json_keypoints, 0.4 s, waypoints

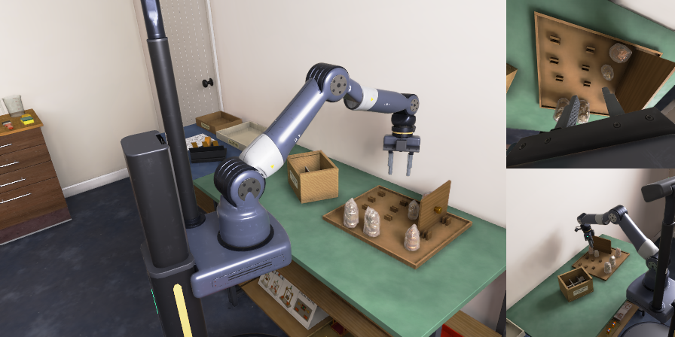R 635 18 163, -15 -15 -98, 71 -71 0, 45. Base. Camera -238 -882 782, 33 84 -43, 91 -40 -9
{"arm": {"points": [652.4, 35.8, 279.9, 611.8, 40.7, 162.5, 657.7, -5.5, 162.8]}, "base": [0.0, 0.0, 0.000]}

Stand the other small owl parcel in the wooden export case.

{"arm": {"points": [685.1, -16.7, 205.1, 642.9, -7.9, 88.5, 681.7, -60.2, 88.7]}}
